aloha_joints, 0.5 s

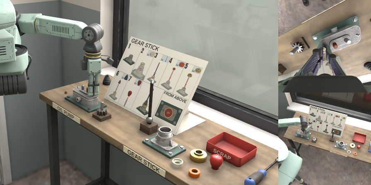R joints -77 106 78 130 70 88 -40, 574 52 75, 0 0 -100, 25 97 0, 6. Torso joints 591. Base. Camera -100 -1219 700, 53 75 -40, 82 -56 5
[-1.341, 1.856, 1.359, 2.264, 1.214, 1.544, -0.701, 0.05, 0.591, 0.000, 0.000, 0.000]

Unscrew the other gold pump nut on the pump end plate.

[-1.348, 1.893, 1.371, 2.272, 1.200, 1.513, -1.885, 0.00, 0.592, 0.000, 0.000, 0.000]
